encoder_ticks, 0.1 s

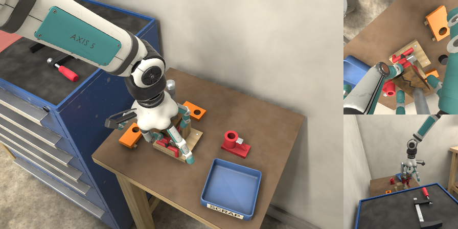R joints 5 29 110 5 33 -26, 589 -30 914, 12 4 -99, 95 30 13, 70, tips 0 -7 146, 102 -33 137, 36 49 147, -36 49 147, -102 -33 137. Torso joints 693. Base. Camera 338 -395 1504, 40 51 -76, 74 -67 -5
2101,2383,3303,2107,2427,1749,70,0,-7,146,102,-33,137,36,49,147,-36,49,147,-102,-33,137,693,0,0,2048

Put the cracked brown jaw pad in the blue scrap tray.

2100,2383,3303,2108,2427,1750,70,0,-7,146,102,-33,137,35,48,147,-35,48,147,-102,-33,136,693,0,0,2048
